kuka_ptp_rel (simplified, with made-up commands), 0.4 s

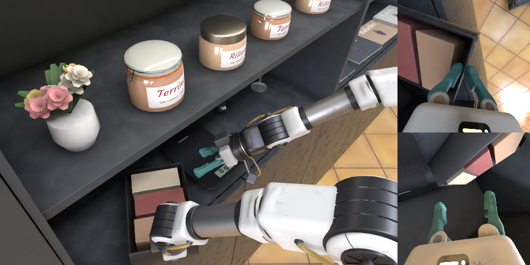R joints -6 48 29 85 -61 -4 51, 604 150 151, 59 60 -54, -56 79 26, 72. L joints 25 39 3 93 17 41 22, 521 326 74, 22 -15 -96, -81 53 -27, 5. Torso joints 691. Camera 250 519 763, 50 -50 -71, -71 -71 0

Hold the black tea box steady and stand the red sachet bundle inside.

R: PTP_REL {A1 5.57, A2 -4.34, A3 -0.63, A4 5.96, A5 8.70, A6 -3.19, A7 5.77}
R: GRIP(72.0)
L: PTP_REL {A1 -8.45, A2 1.46, A3 -3.83, A4 -2.78, A5 0.10, A6 -2.09, A7 15.46}
L: GRIP(2.2)
